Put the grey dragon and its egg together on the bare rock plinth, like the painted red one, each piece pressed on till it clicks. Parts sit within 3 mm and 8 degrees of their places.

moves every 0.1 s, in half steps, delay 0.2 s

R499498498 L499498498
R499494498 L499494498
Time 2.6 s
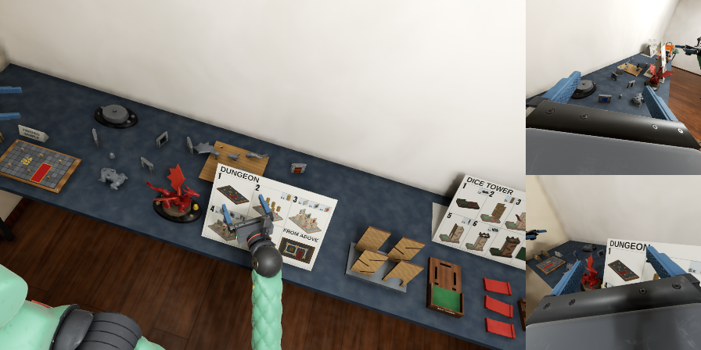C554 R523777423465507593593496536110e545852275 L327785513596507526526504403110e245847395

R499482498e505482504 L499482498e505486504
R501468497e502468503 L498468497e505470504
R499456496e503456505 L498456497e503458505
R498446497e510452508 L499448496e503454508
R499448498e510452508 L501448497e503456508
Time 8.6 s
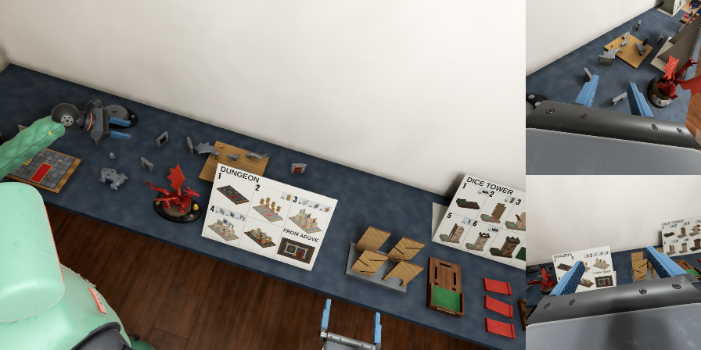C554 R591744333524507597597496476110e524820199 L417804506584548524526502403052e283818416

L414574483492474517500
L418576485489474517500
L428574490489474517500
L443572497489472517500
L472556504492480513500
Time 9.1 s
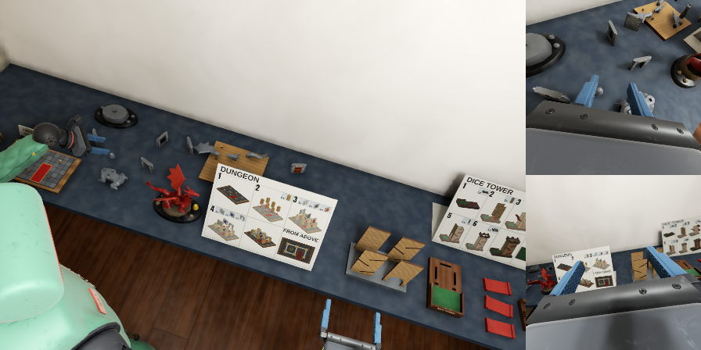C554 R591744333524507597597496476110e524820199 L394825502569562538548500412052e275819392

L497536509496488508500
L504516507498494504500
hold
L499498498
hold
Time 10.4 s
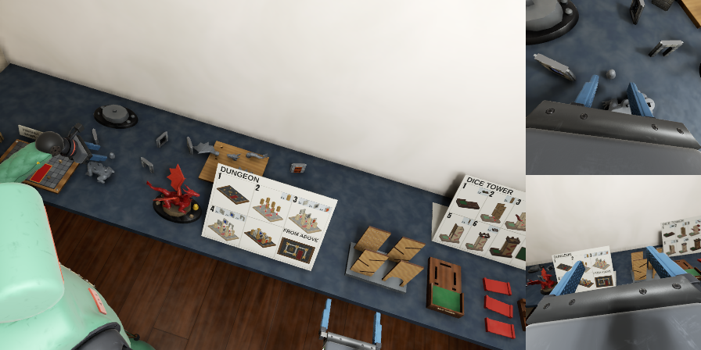C554 R591744333524507597597496476110e524820199 L389836503558570543560500420052e276822387

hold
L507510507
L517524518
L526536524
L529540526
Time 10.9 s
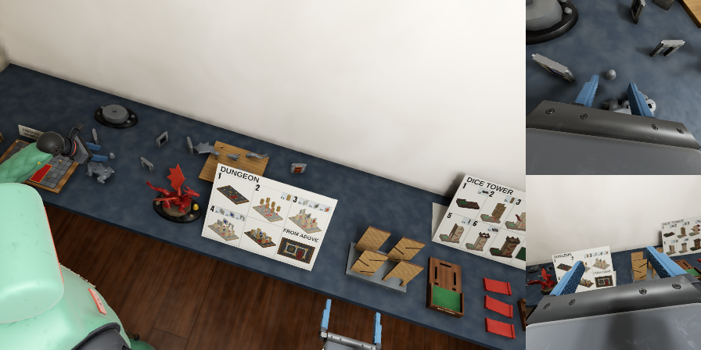C554 R591744333524507597597496476110e524820199 L391839505558570543559500420052e278824388

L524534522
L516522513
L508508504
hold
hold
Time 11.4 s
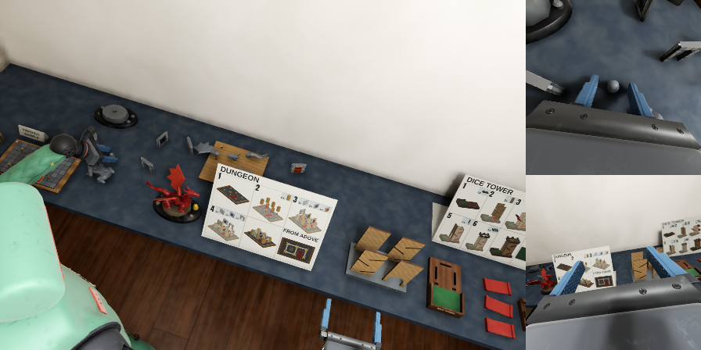C554 R591744333524507597597496476110e524820199 L396846510558570543559500420052e282827393

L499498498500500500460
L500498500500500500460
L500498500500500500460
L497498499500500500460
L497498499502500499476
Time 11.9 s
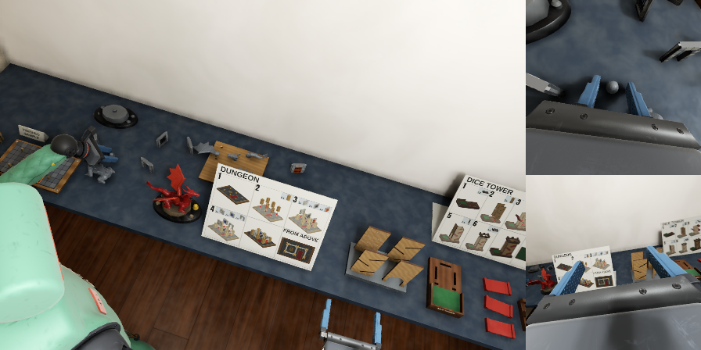C554 R591744333524507597597496476110e524820199 L397846510558570543559500420035e283827393

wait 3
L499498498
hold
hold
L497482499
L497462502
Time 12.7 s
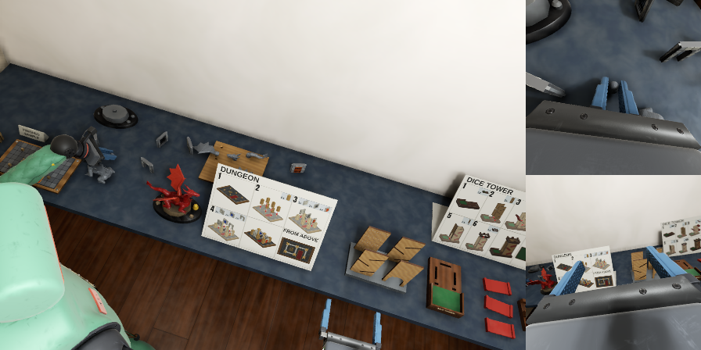C554 R591744333524507597597496476110e524820199 L397847510558569543559500420019e283828393

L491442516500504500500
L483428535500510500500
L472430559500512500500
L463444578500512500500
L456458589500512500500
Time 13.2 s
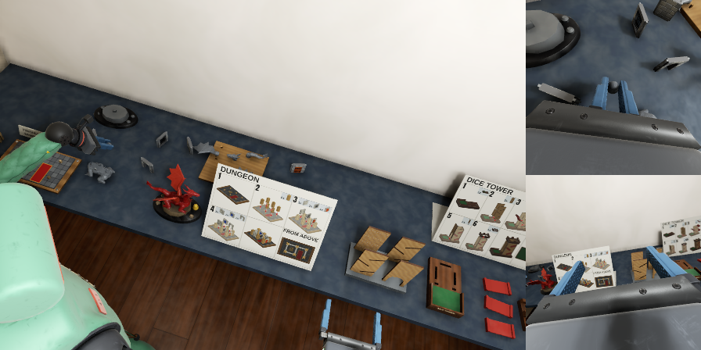C554 R591744333524507597597496476110e524820199 L394833515560569540556500417019e280822400

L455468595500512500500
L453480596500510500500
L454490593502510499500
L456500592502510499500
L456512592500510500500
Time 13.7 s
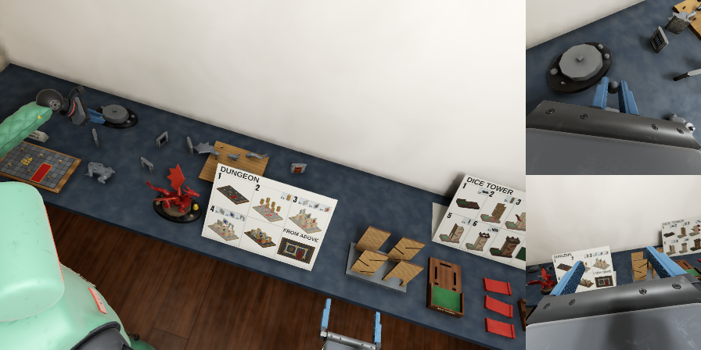C554 R591744333524507597597496476110e524820199 L383825540564569533546500411019e278810418

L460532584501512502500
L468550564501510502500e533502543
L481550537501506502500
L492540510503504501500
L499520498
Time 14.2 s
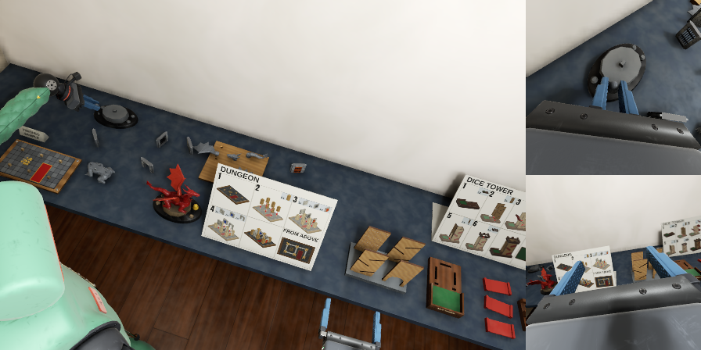C554 R591744333524507597597495476110e524820199 L372834563567569526536499407019e284806433

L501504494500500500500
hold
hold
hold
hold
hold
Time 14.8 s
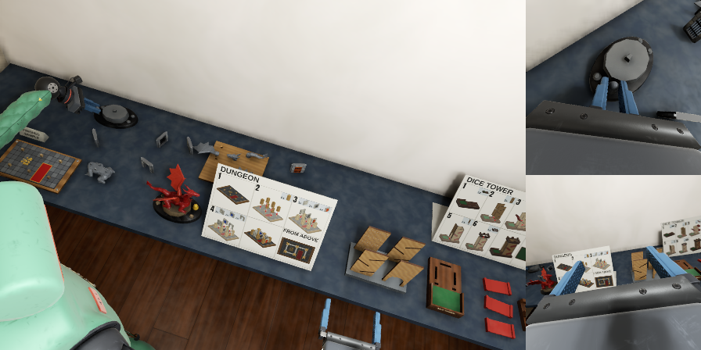C554 R591744333524507597597496476110e524820199 L372839563567569526535500406019e286808433

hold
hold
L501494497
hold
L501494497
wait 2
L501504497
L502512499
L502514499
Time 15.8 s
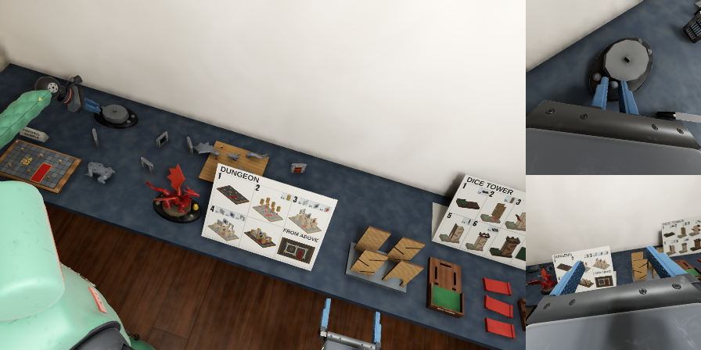C554 R591744333524507597597496476110e524820199 L372839563567569526535500406019e286808433

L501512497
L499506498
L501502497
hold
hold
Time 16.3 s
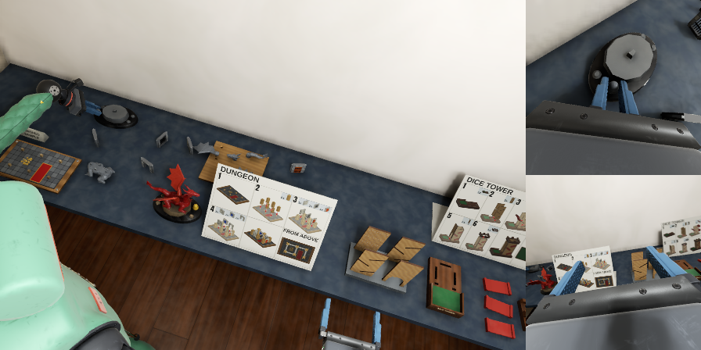C554 R591744333524507597597495476110e524820199 L372843563567569526535500406019e287809433

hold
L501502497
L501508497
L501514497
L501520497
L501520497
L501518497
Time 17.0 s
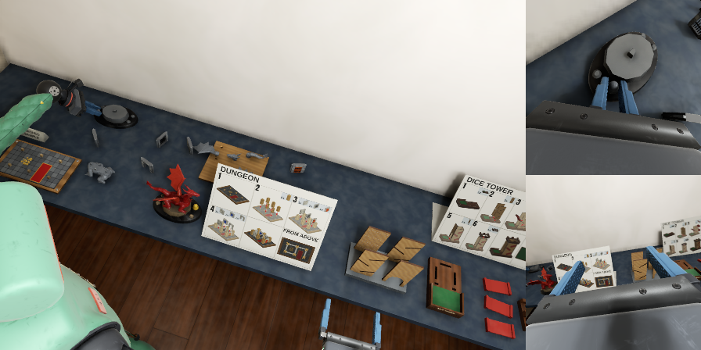C554 R591744333524507597597496476110e524820199 L372843563568569526535501406019e287810433

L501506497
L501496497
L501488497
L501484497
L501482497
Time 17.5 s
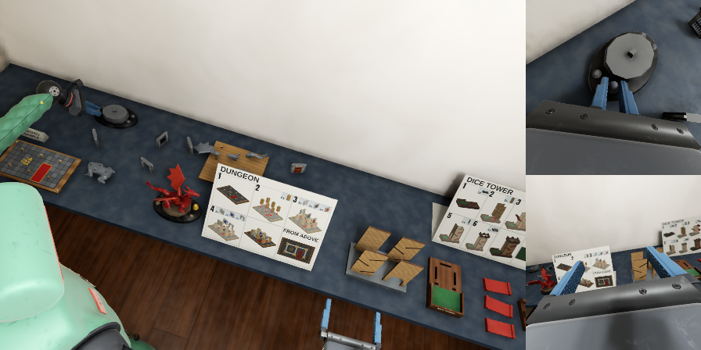C554 R591744333524507597597496476110e524820199 L372843563567569526535501406019e286809433

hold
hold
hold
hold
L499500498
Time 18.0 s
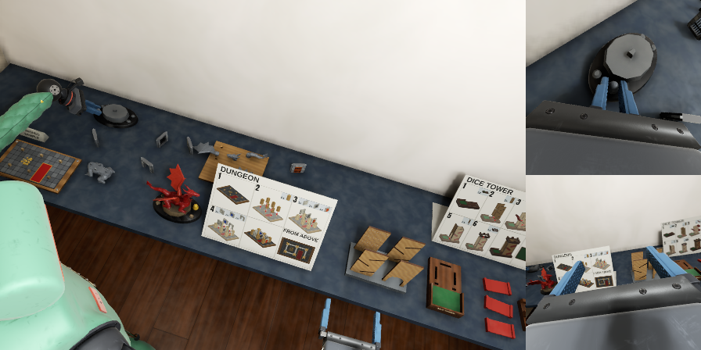C554 R591744333524507597597496476110e524820199 L372842563567570526535500406019e286808433

L501504497499500498517
L501502497
hold
hold
L501498497500500500500
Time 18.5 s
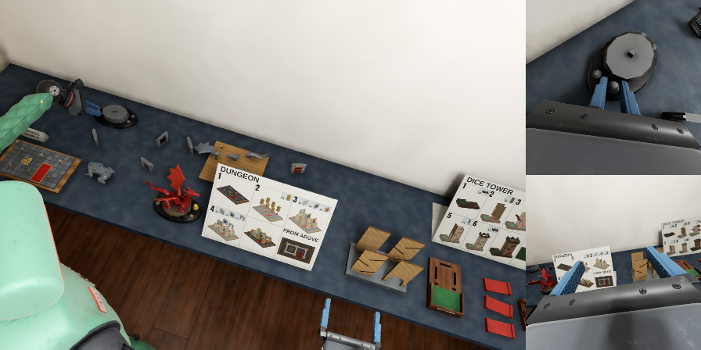C554 R591744333524507597597496476110e524820199 L372843563568569525535500406036e286809433

hold
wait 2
L487484492
L477468484500502500500
L479450466500514500500
L487438441500526500540e477484487
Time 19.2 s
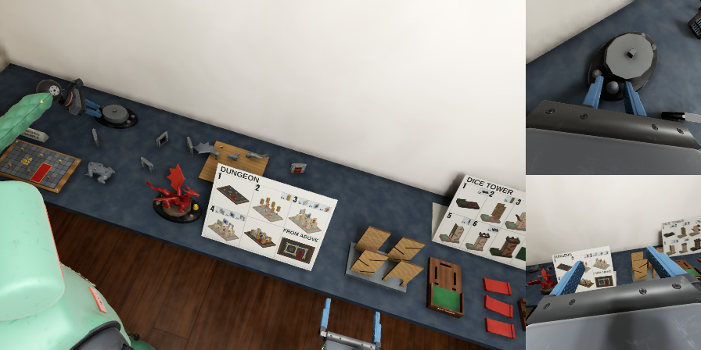C554 R591744333524507597597495476110e524820199 L370841562568569525535500406036e284808432

L502436417502532499500e476490478
L517450402500532500500e477494472
L526460394500532500500
L531468391500532500500
L532474390499532498500
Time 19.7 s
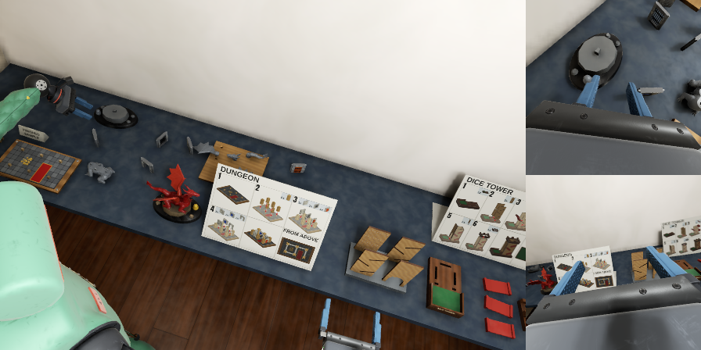C554 R591744333524507597597495476110e524820199 L370828546571569511514500401059e279805426

L535480390497530499500
L537488389497530499500
L538494388500532500500
L542500390500532500500
L543508395499532498500
